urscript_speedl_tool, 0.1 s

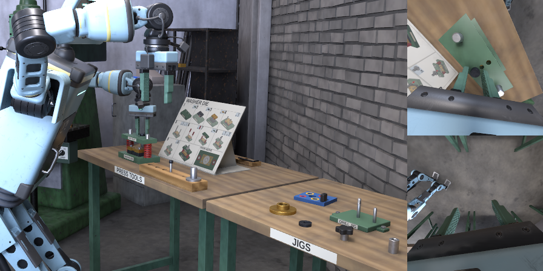R -121 145 1439, 0 100 -1, 77 -1 -64, 74. L -259 395 2376, 0 100 -1, -98 0 22, 31. Base. Camera 514, 0 17 99, 100 -2 0

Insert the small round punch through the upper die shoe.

speedl(in_tool([0.000, 0.000, 0.000, 0.00, 0.00, 0.00]), a=5) # right
rq_move(84) # right
speedl(in_tool([0.045, -0.031, -0.115, 0.00, 0.00, 0.05]), a=5) # left
rq_move(184) # left
set_base([0.000, 0.000, 0.00])
